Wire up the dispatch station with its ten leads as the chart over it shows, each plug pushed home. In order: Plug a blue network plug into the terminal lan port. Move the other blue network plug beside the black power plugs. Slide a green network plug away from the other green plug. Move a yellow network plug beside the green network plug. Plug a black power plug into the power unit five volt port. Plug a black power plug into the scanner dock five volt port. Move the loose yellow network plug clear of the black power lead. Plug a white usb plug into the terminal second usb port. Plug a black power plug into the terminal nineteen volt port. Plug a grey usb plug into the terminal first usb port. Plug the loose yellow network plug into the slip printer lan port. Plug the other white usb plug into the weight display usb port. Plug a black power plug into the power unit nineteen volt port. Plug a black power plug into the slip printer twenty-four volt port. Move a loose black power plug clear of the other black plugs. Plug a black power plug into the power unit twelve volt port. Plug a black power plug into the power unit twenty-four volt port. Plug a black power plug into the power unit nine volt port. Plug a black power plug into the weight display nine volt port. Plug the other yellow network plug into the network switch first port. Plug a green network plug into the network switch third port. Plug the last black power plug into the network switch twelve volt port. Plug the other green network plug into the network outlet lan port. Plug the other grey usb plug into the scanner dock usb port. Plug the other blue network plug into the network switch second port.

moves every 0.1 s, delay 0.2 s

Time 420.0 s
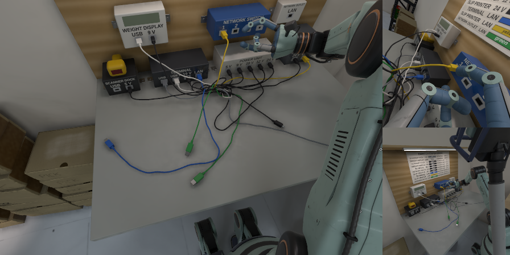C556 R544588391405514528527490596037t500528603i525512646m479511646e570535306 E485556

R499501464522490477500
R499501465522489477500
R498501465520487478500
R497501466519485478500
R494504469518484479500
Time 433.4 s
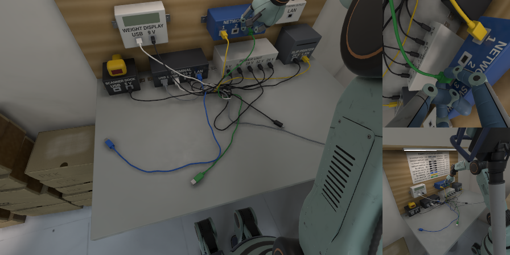C556 R551586408483585550478448582021t500528602i514496643m488495642e551521291 E485556

R499500506
R499502506
R499504506
R499502505
R499499504
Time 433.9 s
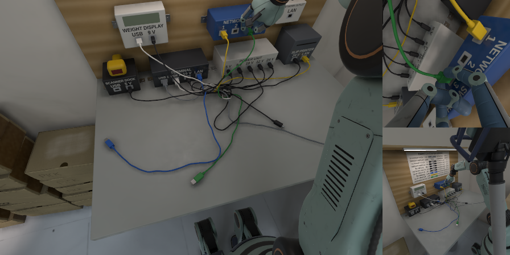C556 R551586409483585550478448582022t500528602i514495643m488494642e551521292 E485556

R500500503
R500503503
hold
R499501503
hold
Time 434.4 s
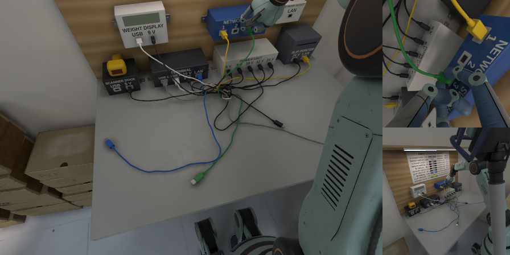C556 R551587409483585550478447582021t500528602i514496644m488495642e551521292 E485556

hold
R499501504
R499501505
R499501505
R499501505
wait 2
R500501500501501500500
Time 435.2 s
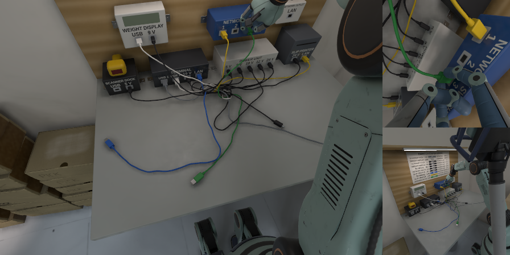C556 R550586409483585550478448582021t500528602i514495643m488495642e551522293 E485556

R501501496
R501501496
hold
hold
hold
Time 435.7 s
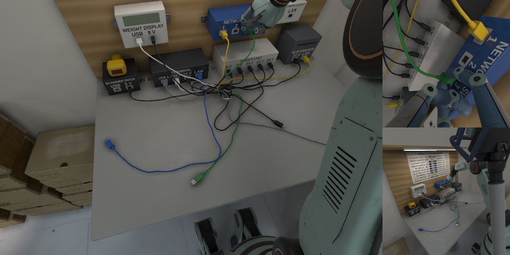C556 R551587408483585551479447582020t500528602i514499645m487498644e551520290 E485556

Rt500500501i510506499m490506499
hold
R500500500i510506498m490505498
Rt500500499i509507500m489508500
Ri501505502m497506502
Ri497504503m501505504
Rm504503503
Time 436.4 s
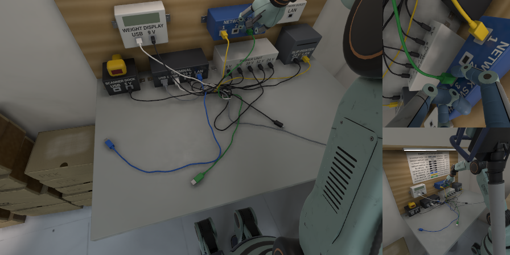C556 R551587407484585551479447582035t500528602i524506643m477505642e551520290 E485556

Rt500500501i496501501m504501502
Ri498501501
hold
Rm501500500
hold
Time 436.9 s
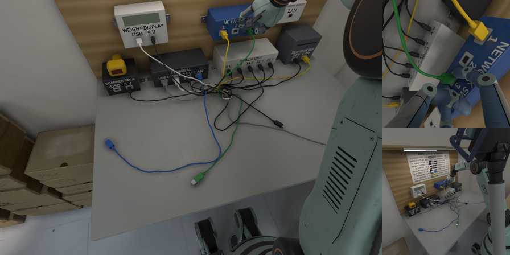C556 R551587407484585551479447582034t500528602i520511647m479511646e551520290 E485556

R500499499
R502492492499501500500
R505484482498503501500
R508484472494510503500
R510490466490519505500
R511495464487525505500
R511498464486527505500
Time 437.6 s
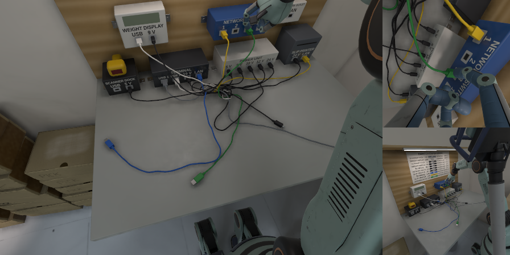C556 R552582402485586549483449584034t500528602i520511647m480511646e551517284 E485556

R510499464487528505500
R510499464487529504500
R511499464488530502500
R511500465488531501500
R510500465489531500500
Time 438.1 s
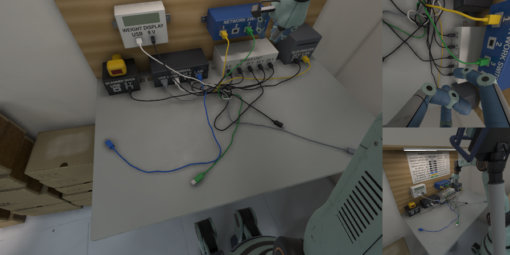C556 R559580380496594533534471589034t500528602i520511647m480511646e549512274 E485556

R510502466490531499500
R509506470491530498500
R508510472492531497500
R507513475493531495500
R507517478493531494500
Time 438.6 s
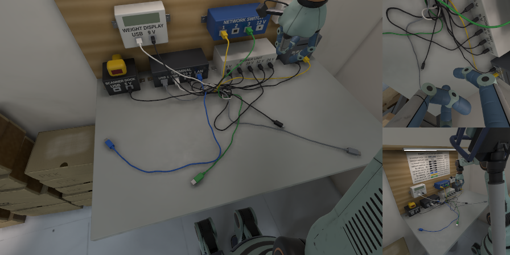C556 R565581362509599513578484560034t500528602i520511647m480511646e548510267 E485556

R506523482494530493500
R505526487495530492500
R504530489496530491500
R503534492497530490500
R503537494498529488500
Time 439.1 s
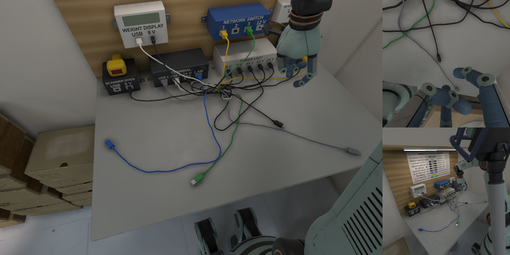C556 R569592350522597494597478511034t500528603i520511647m480511646e548511270 E485556

R503536495499528487500
R502536494500527487500
R502532495501524488500
R502525496501519490500
R501517497501513492500
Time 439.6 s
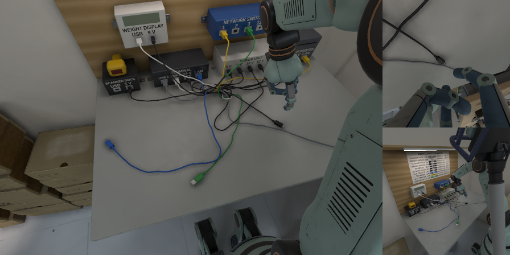C556 R571611346534590475582458462034t500528602i520511647m480511646e548516283 E485556

R500509498500507496500
R500503499500502499500
hold
R500500500
R500502500
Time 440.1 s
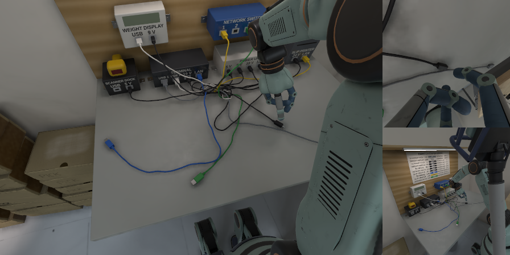C556 R571619344539586468567450445034t500528602i520511647m480511646e547520289 E485556

R500512499501501501500
R500522498
R501526498501500501500
R500523499
R500513500
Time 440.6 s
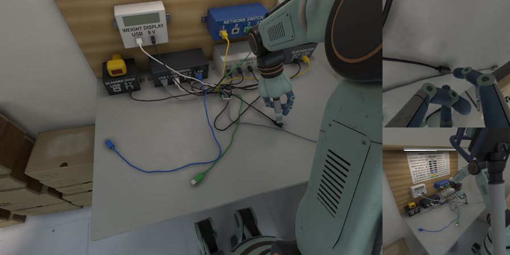C556 R571624344538587469567451444034t500528603i520511647m480511646e547521291 E485556

hold
hold
hold
Ri492496500m509496500
Ri483491494m516491495
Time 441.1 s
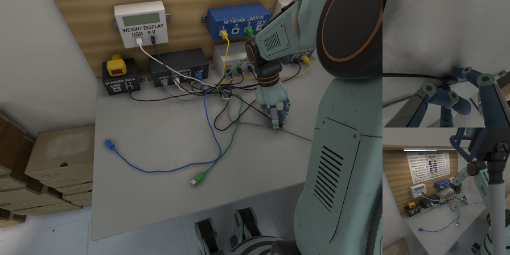C556 R572630344537588469568452444034t500528602i520511647m480511646e547522293 E485556

Ri483491493m517491494
Ri483490491m517490491
Ri481492489m519491489
Rm519493489
Ri481496490m518496490
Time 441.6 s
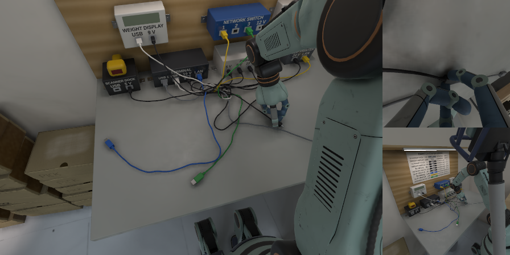C556 R572630344537588469568452444020t500528602i512504645m488504645e547522293 E485556

hold
Rt500500499
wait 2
R500489501
R500478502500497501500
R503476506501489503500
R505478511502481504500
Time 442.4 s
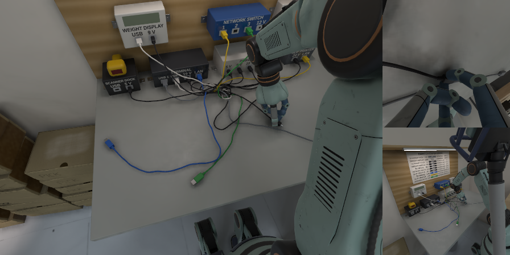C556 R572629344537587469568452444019t500528601i512502644m488502644e547522292 E485556

R506482515502477503500
R506485515502475502500
R506486515501474501500
R507486515501474500500
R507487516501474499500
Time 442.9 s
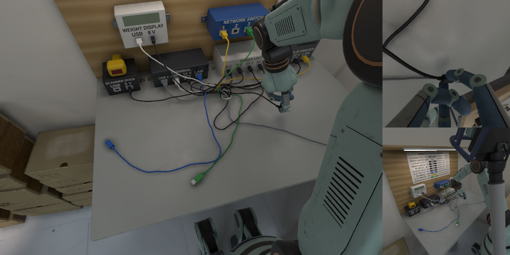C556 R574617350540590485585457469018t500528602i511502644m488501644e547517284 E485556

R506487515501474498500
R506487515501474497500
R506486516501474496500
R504487516500475497500
R502487515499476498500
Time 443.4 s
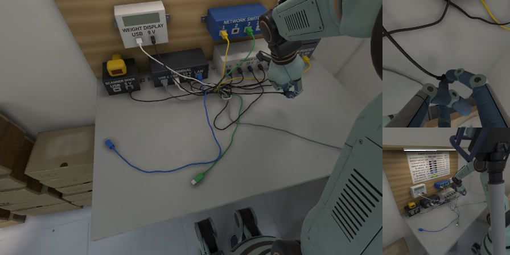C556 R578610359545589507588455513018t500528601i511501644m488501644e548514277 E485556

R500487516499476500500
R499487516500476501500
R498487516500477501500
R497487516500477501500
R497487517501476500500
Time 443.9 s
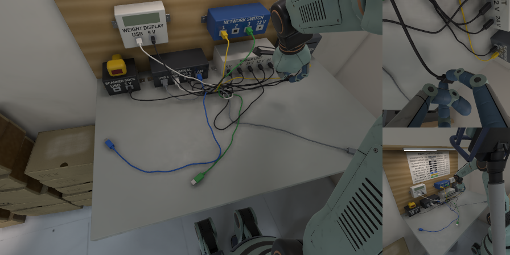C556 R578602369539588526572453551018t500528602i511501644m488501644e548512272 E485556

R497487516502476500500
R497488515502477500500
R497488515501478499500
R496490514501480499500
R496491513500481500500
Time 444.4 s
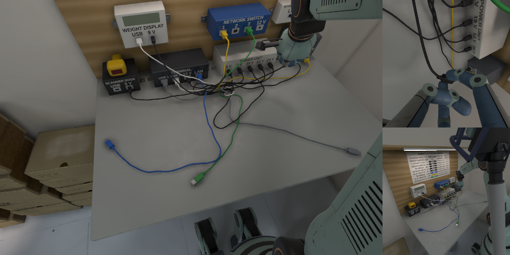C556 R576596378524588542544452576018t500528601i511501644m488500644e549511271 E485556

R496491511499482501500
R496492511500483501500
R495492511500482500500
R495492512500482500500
R495492511501483500500
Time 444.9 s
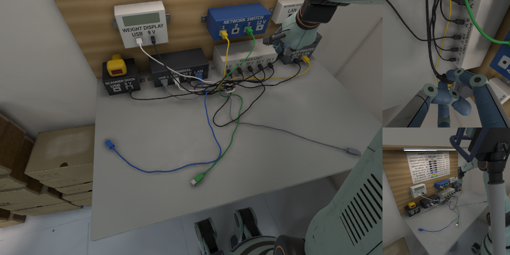C556 R574591385509588547516452586018t500528602i512502645m488499644e550512273 E485556

R495493511502483501500
R496493509502485501500
R498495508501489500500
R499497504501493500500
hold
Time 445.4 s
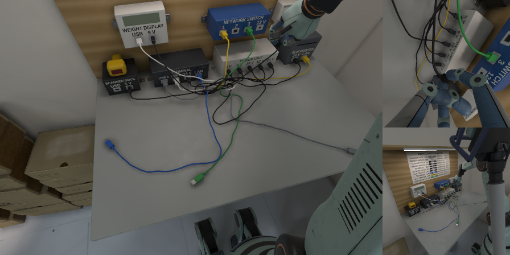C556 R571586390494587549489451586018t500528601i512502645m488499644e552514277 E485556

R500499500
hold
R499500502499499500500
R496501509498494499500
R492501518497489499500
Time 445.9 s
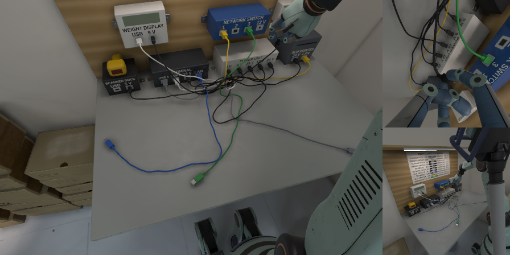C556 R570586392491587549483450585018t500528602i512502645m488499644e553514279 E485556

R489502525496485499500
R488502528496484499500
R489502526497487500500
R492501521499493500500
R496500511
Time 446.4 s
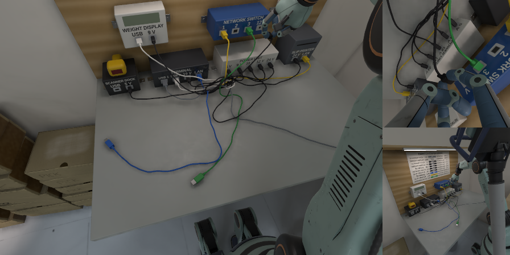C556 R565586401483590541465455583018t500528601i512502645m488499644e556521291 E485556

hold
hold
hold
R500500500500499500500
hold
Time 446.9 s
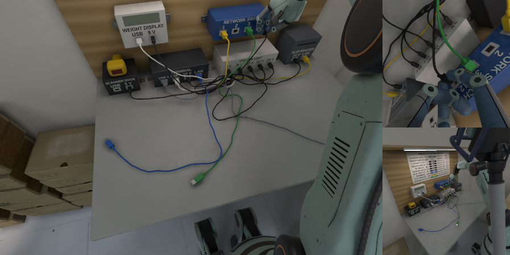C556 R563587407481590539460456581018t500528602i512502645m488499644e557525297 E485556

hold
R501499500501500501500
R501499501502499501500
hold
R499500501
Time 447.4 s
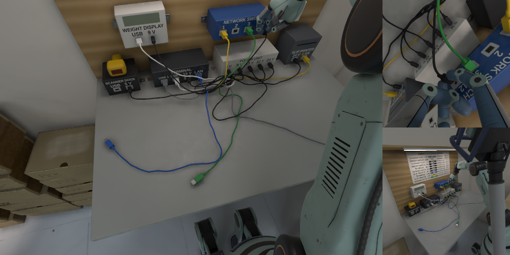C556 R563587407480590540460456580018t500528601i512502645m488499644e557525297 E485556

R499500502
R499500503
R500500503
R500500503
R499500503
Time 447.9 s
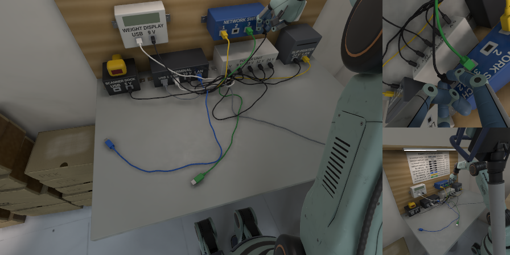C556 R563587408479589540459455579018t500528602i512502645m488499644e557525298 E485556

R499499503
R500500502502505501500
R500500501503510501500
R499500500503512501500
R499500501503512501500
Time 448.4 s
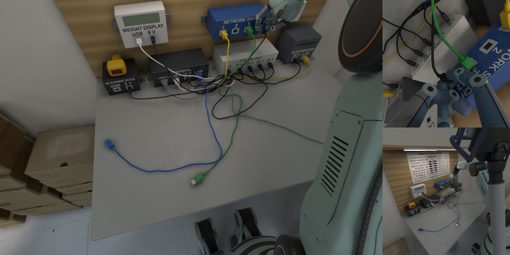C556 R563587409480589542462454580019t500528601i512501645m489498643e557526298 E485556

R500500501504512502500
R501500500503511502500
R501500501501504500500
R500500503500498499500
R501500503500497499500
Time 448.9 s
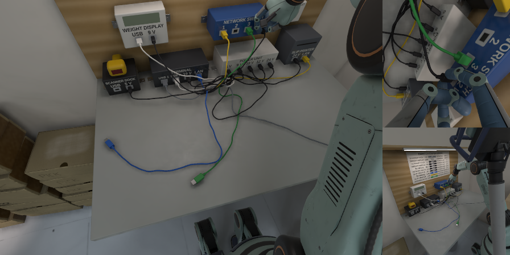C556 R562586409487585550481448583018t500528602i513499644m490498643e554522293 E485556

R501500502
hold
hold
R502501503498500508500
R503502504496500513500
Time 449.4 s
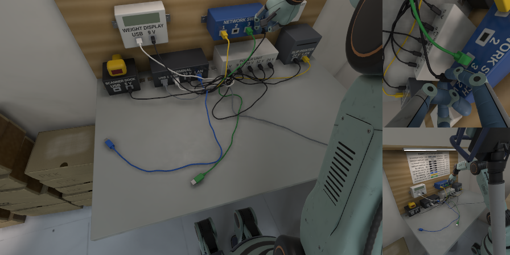C556 R562586409487586550478448583019t500528601i513499644m490498643e554522293 E485556

R502502505499500503500
R499501505503500490500
R496499505505500483500
R497500506504500484500
R499500506501501497500
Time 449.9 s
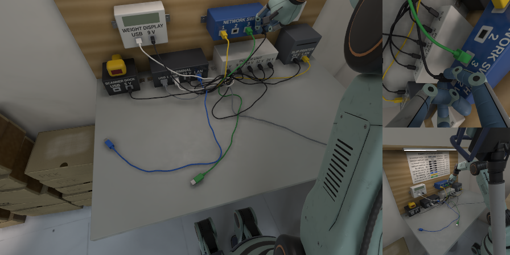C556 R563587410484586549480449583019t500528602i513496643m490497643e555523295 E485556

R501501506498501508500
R502501505498500509500
hold
hold
hold
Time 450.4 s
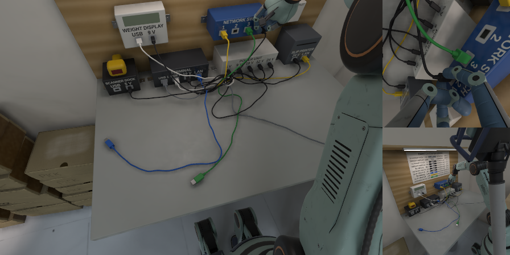C556 R562587411487586550478449583020t500528601i513494643m490496642e554523295 E485556

hold
hold
hold
R500502505498500507500
R501502505497500513500
R501502505500500503500
